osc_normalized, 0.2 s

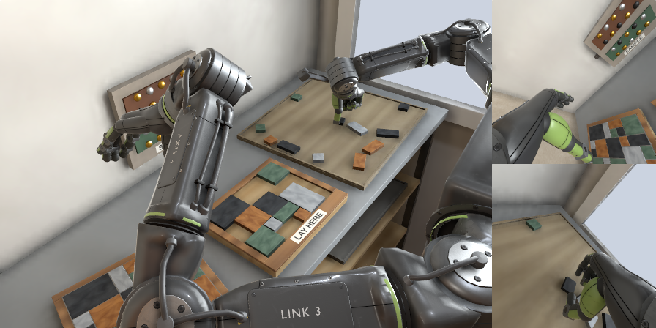R 482 -396 29, 1 -3 -100, 24 -97 4, 21, tips 16 22 107, 17 72 107, 6 43 74, -10 40 66, -21 39 60. L 513 258 275, 14 30 -94, -99 0 -15, 96, tips 15 12 123, 21 -106 124, 4 -106 125, -13 -107 122, -28 -104 102. Base. Camera 45 570 701, 50 -60 -63, -80 -60 -5

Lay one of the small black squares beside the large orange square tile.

[0.002, -0.025, -0.085, 0.009, 0.009, -0.033, 0.56, 0.000, 0.000, 0.000, 0.000, 0.000, 0.000, 0.000, 0.000, 0.000, 0.000, 0.000, 0.000, 0.000, 0.000, 0.000, 0.000, 0.000, 0.000, 0.000, 0.000, 0.000, -1.00, 0.000, 0.000, 0.000, 0.000, 0.000, 0.000, 0.000, 0.000, 0.000, 0.000, 0.000, 0.000, 0.000, 0.000, 0.000, 0.000, 0.000, 0.000]
